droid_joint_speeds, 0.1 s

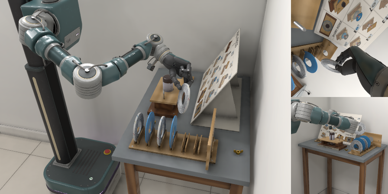R joints 70 26 -76 95 6 -98 -7, 656 -146 971, 34 -90 -29, 85 42 -31, 2, tips 15 37 124, 23 54 125, 6 54 125, -10 41 57, -22 41 53. Torso joints 651. Base. Camera 842 -1023 1540, -29 77 -56, 95 32 -5

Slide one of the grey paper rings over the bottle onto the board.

[0.13, 0.10, -0.50, 0.72, 0.07, 0.01, -0.99, 1.00, 0.000, 0.000, 0.000, 0.000, 0.000, 0.000, 0.000, 0.000, 0.000, 0.000, 0.000, 0.000, 0.000, 0.000, 0.000, 0.000, 0.000, 0.000, 0.00]
